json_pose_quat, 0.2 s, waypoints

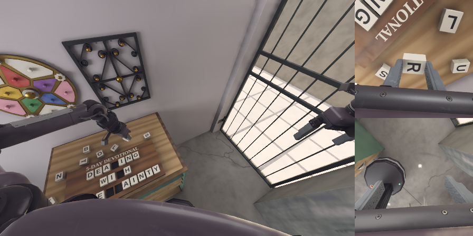R 402 -417 380, 0 0 -100, 0 -100 0, 110. L 454 379 100, 18 -3 -98, 21 98 1, 39. Base. Camera 131 12 724, 64 10 -76, 16 -99 0
{"right": {"position": [0.402, -0.417, 0.380], "rotation": [0.000, -1.000, 0.000, 0.001], "gripper": 0.110}, "left": {"position": [0.454, 0.379, 0.100], "rotation": [0.090, 0.104, 0.990, -0.003], "gripper": 0.039}, "base": [0.000, 0.000, 0.000]}

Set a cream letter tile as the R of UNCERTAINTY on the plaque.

{"left": {"position": [0.389, 0.374, 0.101], "rotation": [0.086, 0.190, 0.978, -0.017], "gripper": 0.029}}
